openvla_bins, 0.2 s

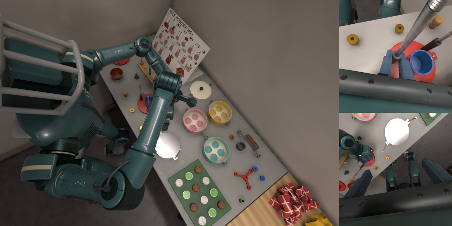R -21 4 689, -9 42 90, 4 91 -42, 110. L -125 -31 1070, -76 30 57, -4 -91 42, 15. Base. Camera 1020, 9 -43 -90

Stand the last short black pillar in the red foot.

128 128 128 128 128 128 255 128 128 129 128 128 128 0 128 128 128
